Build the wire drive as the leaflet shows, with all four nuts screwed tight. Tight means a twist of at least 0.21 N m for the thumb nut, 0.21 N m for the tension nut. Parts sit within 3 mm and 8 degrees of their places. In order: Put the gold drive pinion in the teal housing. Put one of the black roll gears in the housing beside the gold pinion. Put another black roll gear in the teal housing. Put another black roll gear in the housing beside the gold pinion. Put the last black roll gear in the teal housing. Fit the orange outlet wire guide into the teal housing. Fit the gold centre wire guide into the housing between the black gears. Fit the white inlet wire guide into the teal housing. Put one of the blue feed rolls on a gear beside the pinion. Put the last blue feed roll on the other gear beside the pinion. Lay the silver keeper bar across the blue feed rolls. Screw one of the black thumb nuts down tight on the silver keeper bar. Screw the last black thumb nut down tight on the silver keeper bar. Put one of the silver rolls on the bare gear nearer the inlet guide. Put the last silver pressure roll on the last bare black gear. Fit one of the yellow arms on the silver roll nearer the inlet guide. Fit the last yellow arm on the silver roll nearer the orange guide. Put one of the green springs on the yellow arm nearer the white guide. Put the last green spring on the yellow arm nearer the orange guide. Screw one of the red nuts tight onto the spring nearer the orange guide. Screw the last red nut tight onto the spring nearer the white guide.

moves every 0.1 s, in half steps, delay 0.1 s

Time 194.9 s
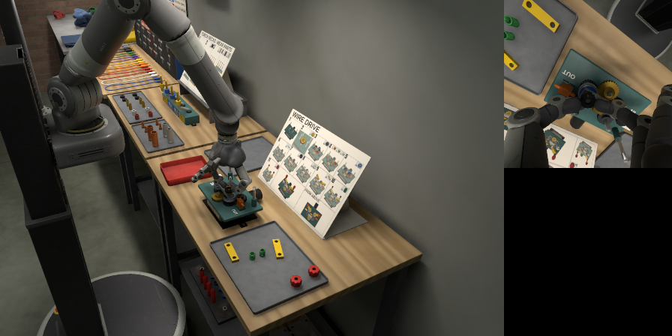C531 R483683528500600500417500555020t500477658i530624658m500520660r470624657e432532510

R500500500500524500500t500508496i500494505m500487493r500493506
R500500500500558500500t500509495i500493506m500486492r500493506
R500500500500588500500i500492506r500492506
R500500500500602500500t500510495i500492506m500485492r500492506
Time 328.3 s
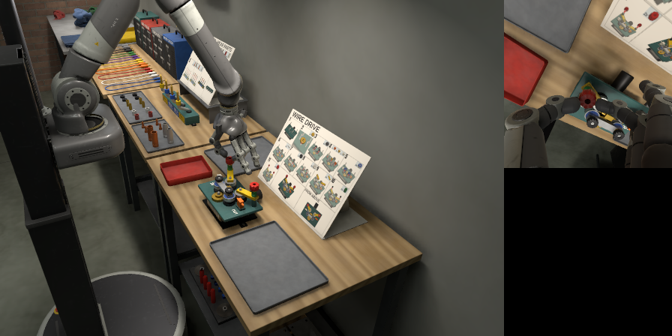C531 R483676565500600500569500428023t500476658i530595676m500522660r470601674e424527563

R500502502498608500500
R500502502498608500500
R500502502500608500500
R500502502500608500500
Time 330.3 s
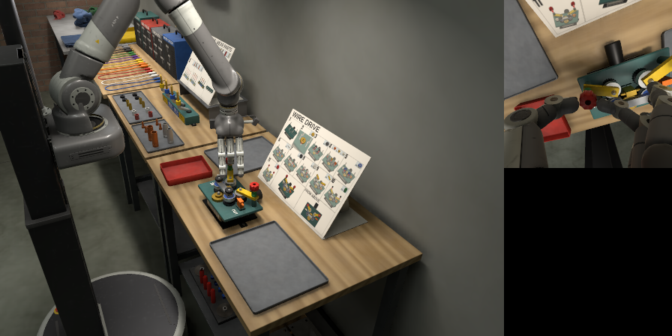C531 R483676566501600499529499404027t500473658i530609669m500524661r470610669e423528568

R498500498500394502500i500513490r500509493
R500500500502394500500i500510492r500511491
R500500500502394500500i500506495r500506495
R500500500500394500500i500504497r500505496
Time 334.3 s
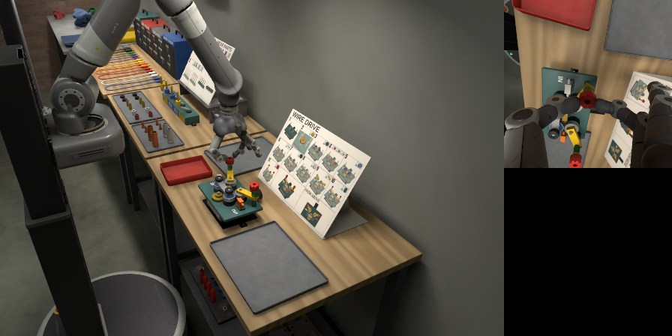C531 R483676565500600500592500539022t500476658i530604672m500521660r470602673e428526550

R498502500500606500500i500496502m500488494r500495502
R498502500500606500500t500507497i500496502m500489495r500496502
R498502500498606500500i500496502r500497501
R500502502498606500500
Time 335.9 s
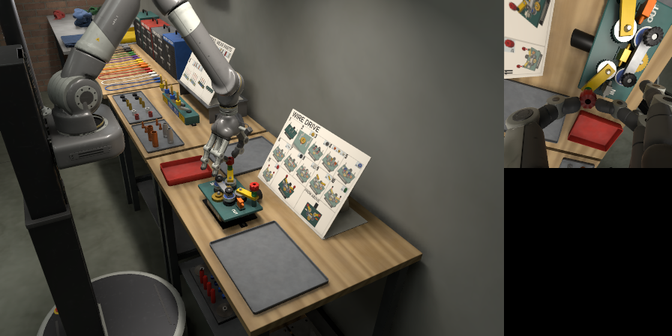C531 R483676565500600500430500429022t500476658i530595676m500522660r470594677e419532581

R500500500500496500500t500503499m500494498
R500500500500492500500t500499500m500499500
R500502500500486500500t500498500m500502500
R500502500500474500500t500497500m500503500
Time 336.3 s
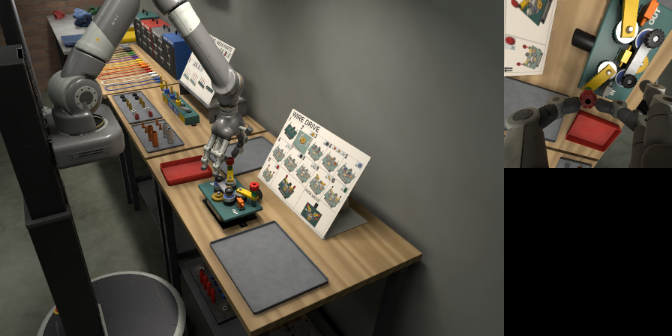C531 R482676565500600500434500425023t500476658i530595676m500522661r470594677e419532580

R500500500500440500500
R500500500500404500500
R500500500500390500500i500505497r500506497
R500500500500388500500i500516491r500517491
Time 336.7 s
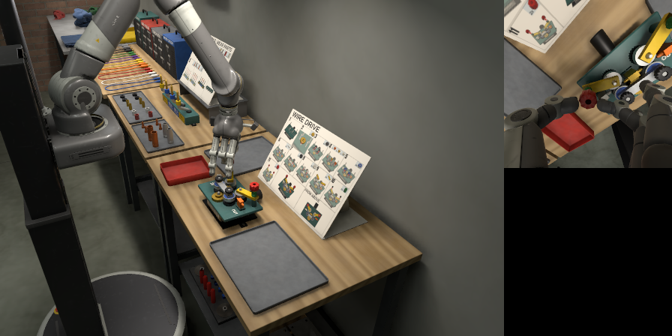C531 R483676565500600500492500400028t500474658i530596676m500524661r470595676e422529572

R500498500500386500500i500517491r500523486
R500498500500386502500t500501500i500516490r500520486
R500500500500388502500i500514490m500499500r500513490
R500500500500388500500i500511491r500508493
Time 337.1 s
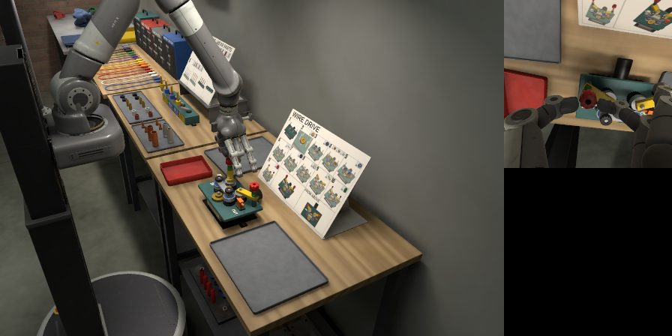C531 R483676565500600500571500430027t500474658i530616664m500524661r470619661e424527563

R500500500500388500500r500505496
R500500498500388500500i500504497
R500500500502388502500
R500500500502388502500i500501499
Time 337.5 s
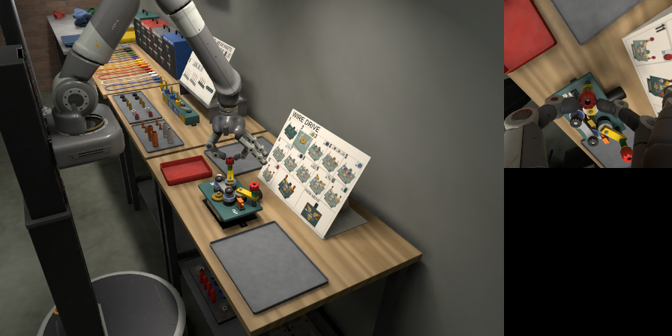C531 R483676566500600500600500510026t500474658i530624657m500524661r470624657e427526554

R500498498500388500500
R500498500500388500500
R500500500500388500500
R500502500500388500500
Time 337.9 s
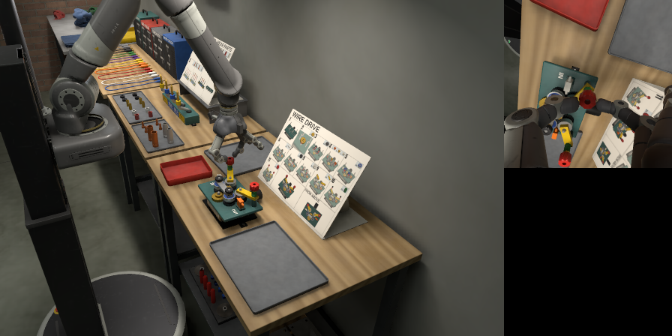C531 R483676565500600500556500583026t500474658i530624657m500524661r470624657e429526546

R500500500500388500500
R500500500500388500500
R500500500500388500500
R500500500500388502500
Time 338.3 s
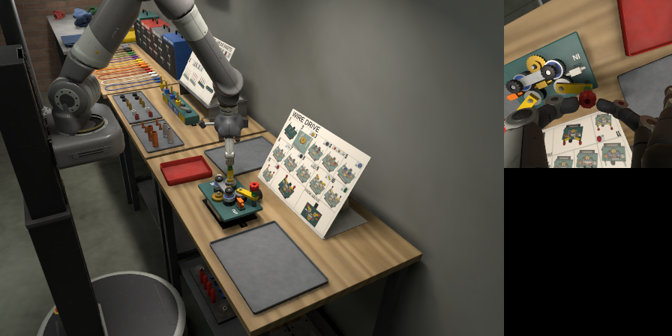C531 R483676566500600500473500596026t500474658i530624657m500524661r470624657e431527537

R500500498500388502500
R500500500500396500500
R500500500500436500500
hold
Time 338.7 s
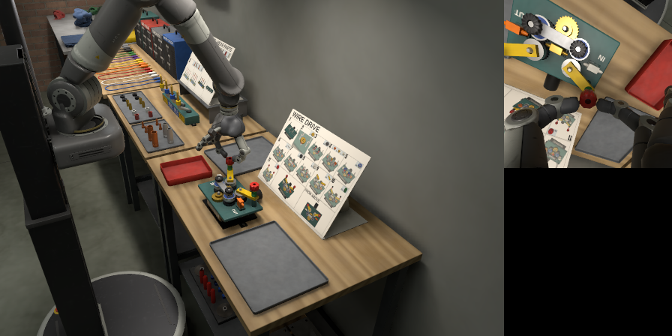C531 R483676565500600500416500555026t500474658i530624657m500524661r470624657e433529531

hold
hold
hold
R500500500500500500500
Rt500505500m500494500
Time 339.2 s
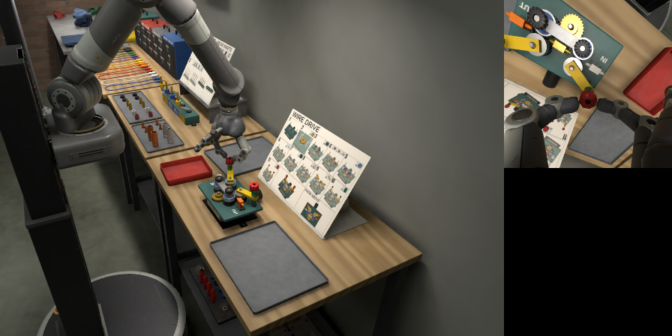C531 R483676565500600500416500555026t500474658i530624657m500524661r470624657e433529531

R500500500500504500500
R500500500500508500500m500498499
R500500500500512500500t500502498i500499501m500494497
R500502500500536500500t500507495i500494505m500486492r500494505
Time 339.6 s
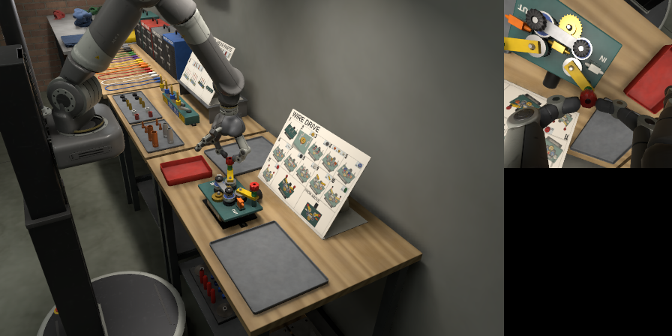C531 R483676565500600500419500559023t500476659i530624657m500522661r470624657e433529531

R500502500500572500500t500512492i500493506m500478487r500493506
R500500500500596500500t500514492i500492506m500477487r500492506
R500500500500606500500i500492506m500476487r500492506
R500500500500606500500i500492506r500492506
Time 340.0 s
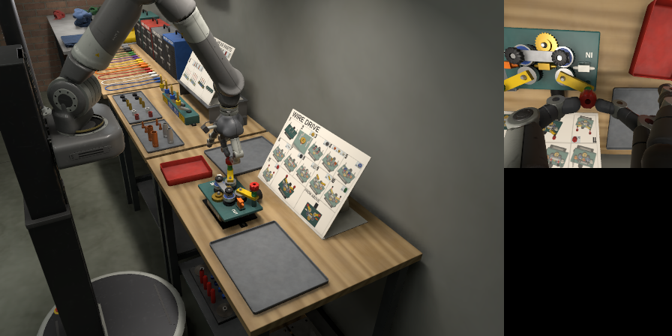C531 R483676565500600500473500596022t500476658i530615664m500522660r470616664e431528537

R500500500500604500500i500492505r500492505
R500500500500604500500i500492505r500492505
R500500500500606500500i500492505r500492505
R498500500500606500500i500492505r500492505
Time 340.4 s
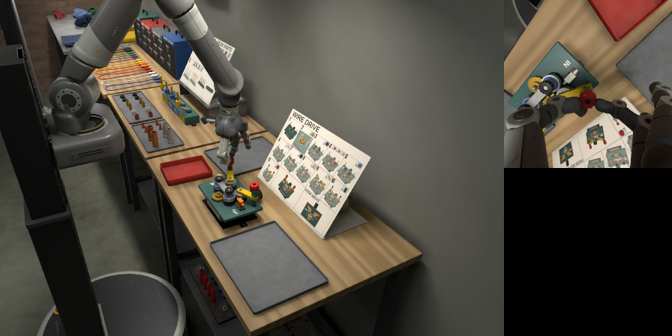C531 R483676565500600500552500585022t500476659i530606670m500521661r470606671e429527545

R498500500500604500500i500492505r500492505
R498500500500604500500i500493504r500493503
R498500500498604500500
R498500502498604500500
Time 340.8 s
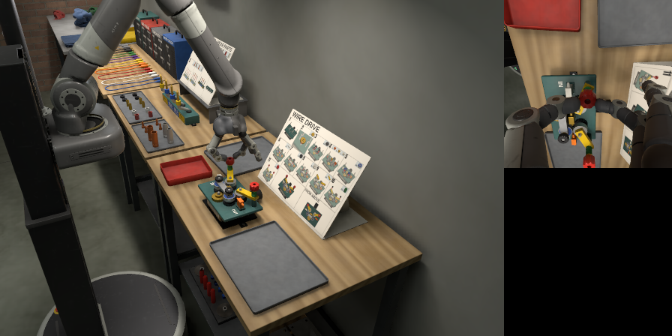C531 R483676565500600500598500521022t500476659i530598675m500521661r470597675e427526552

R498500502500604500500r500498501
R500500502500606500500
R500500502500606500500
R500500502498604500500
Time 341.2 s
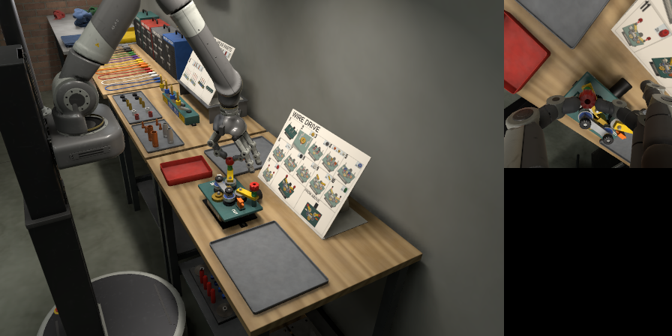C531 R483676565500600500583500444022t500476659i530597676m500521661r470595676e425527560

R498500500498606500500
R498502500500582500500
R498502500500538498500
hold
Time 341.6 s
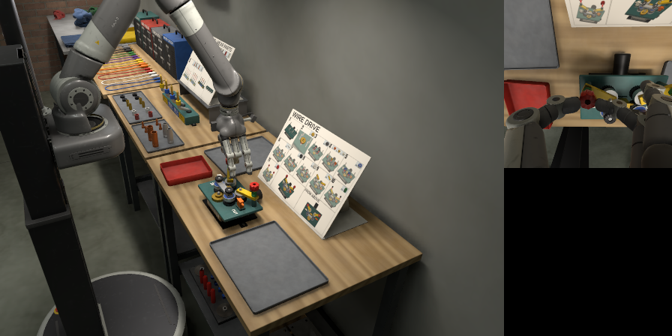C531 R483676565500600500539500408022t500476659i530597676m500521661r470595676e423528567

hold
R498502500500544502500
R498502500500588502500e494508530
R500502502500604500500
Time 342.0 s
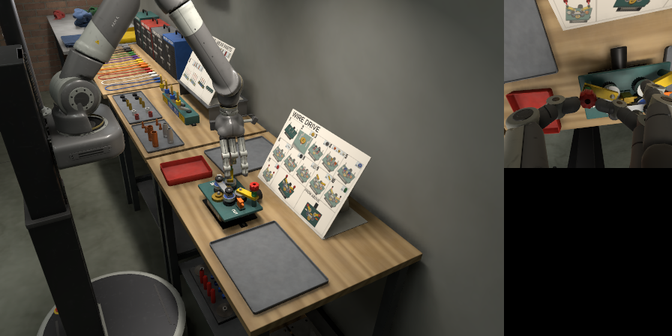C531 R483676565500600500508500400023t500476659i530597676m500521661r470595676e423529570

R500502502500604500500
R500500502500604500500
R500500502498596500500
R500502502498560500500
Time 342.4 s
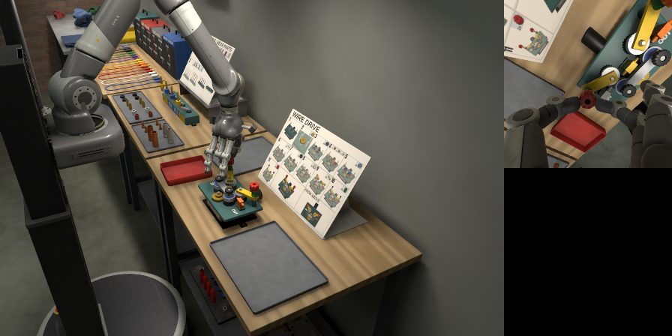C531 R482676565500600500437500422022t500476659i530597676m500521661r470595676e420532579

R502502502500522500500
hold
hold
R502500502t500508496m500487494
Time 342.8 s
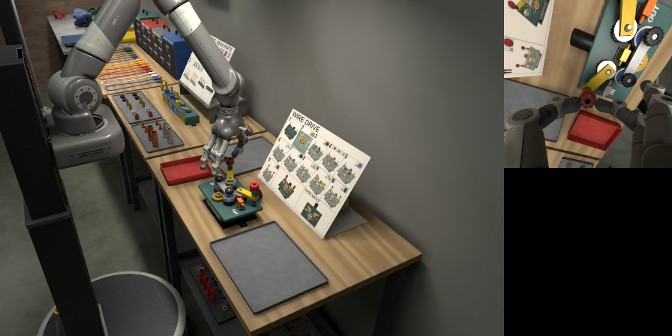C531 R482676565500600500430500429022t500476659i530597676m500521661r470595676e420532580

Rt500499500m500499500
Rt500498500m500501500
R502498502t500497500m500503500
Rt500495500m500504500
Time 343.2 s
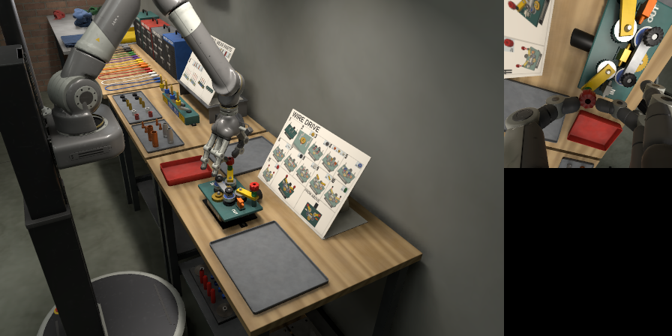C531 R483676565499600500430500429025t500475659i530597676m500523661r470595676e420532580

R500494498t500492500i500508496m500508500r500509496
R497476490500496500500t500491499i500516491m500510499r500517491
R494458476500488500500i500520487m500507499r500520488
R484458439500468500500t500496500i500517488r500519487
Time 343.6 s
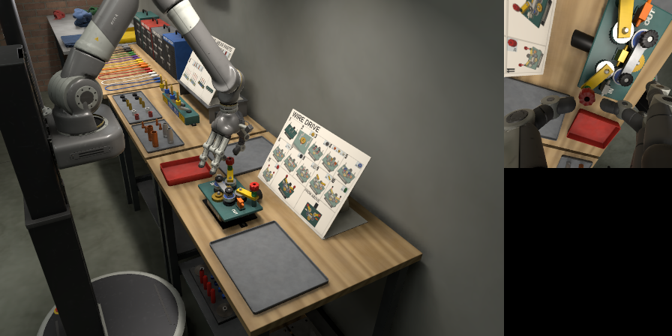C531 R482671563500600500433500426042t500466658i530611668m500532661r470610669e417529578

R474466400500450500500t500498500i500512490r500513490
R472470380500440500500i500508493r500508493
R468474376500436500500r500504497
R468476376500436500500i500503497r500505496
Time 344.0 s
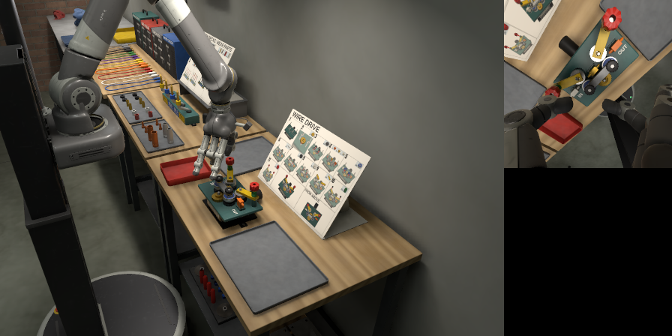C531 R476664539501600500470501404045t500464658i530620661m500533660r470620661e414520559

R468476376498438502500
R468476374498438502500r500502498
R468476376500436500500i500503497
R468476374498436500500i500503497r500502498
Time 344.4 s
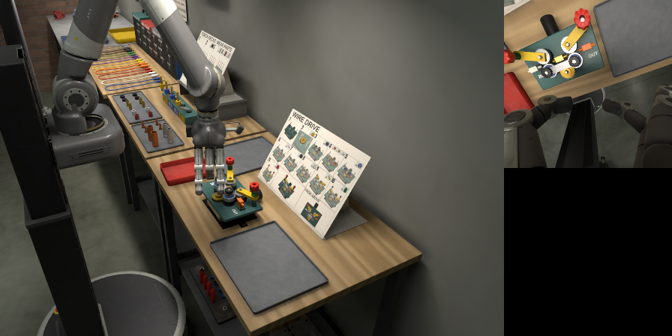C531 R469659511501600501519501402045t500464658i530618663m500533660r470623659e411516542

R468474374498438502500i500503497
R470476378498438502500i500504497
R472478384498440500500
R474482406498452502500
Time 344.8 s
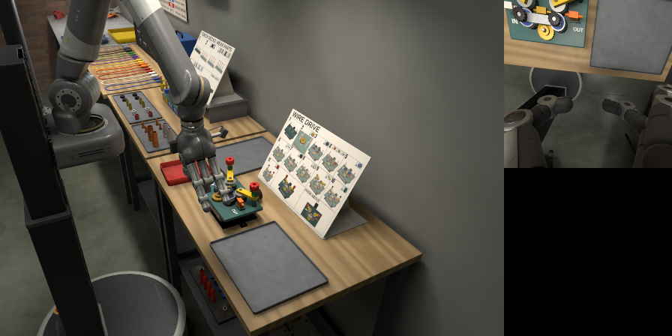C531 R462653484501600500562500421045t500464658i530618663m500533660r470623659e409515530

R482486435498468502500i500505496
R492494467498484500500i500505496
R499498492500494500500i500504496
hold
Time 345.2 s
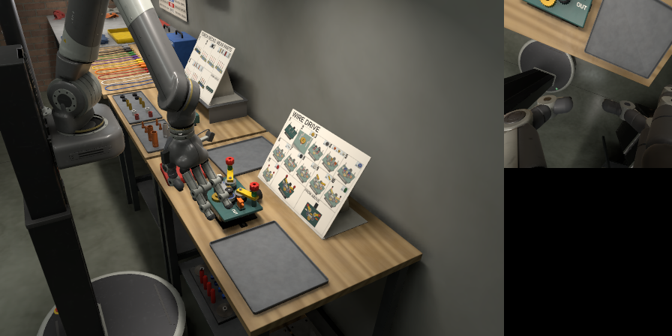C531 R460651475500600500574500432045t500464658i530623659m500533660r470623659e409515527

Ri500503497
Ri500503497
hold
Ri500505496
hold
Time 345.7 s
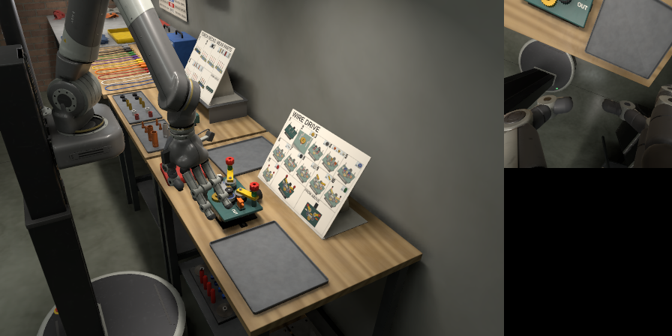C531 R460652475500600500573500432045t500464658i530622660m500533660r470623659e409515527

Ri500503497
hold
hold
hold
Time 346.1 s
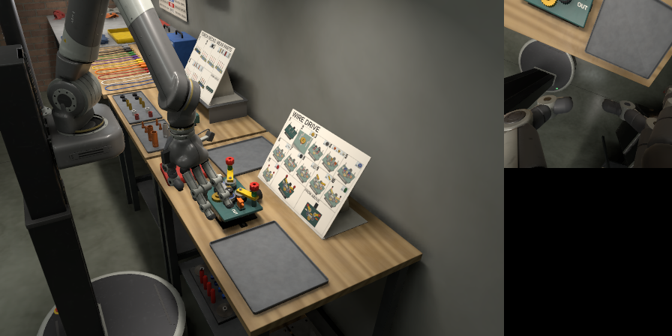C531 R460652475500600500573500432045t500464658i530625657m500533660r470623659e409515527

hold
hold
hold
hold
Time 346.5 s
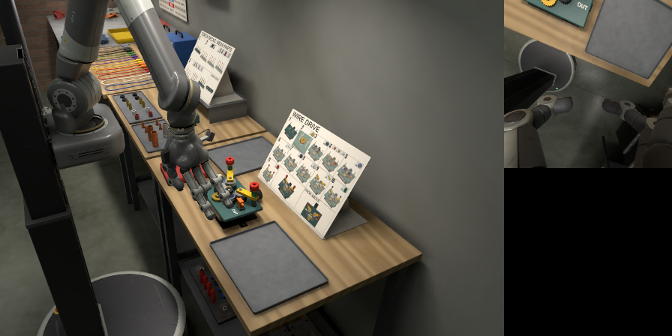C531 R460652475500600500573500432045t500464658i530625657m500533660r470623659e409515527

done
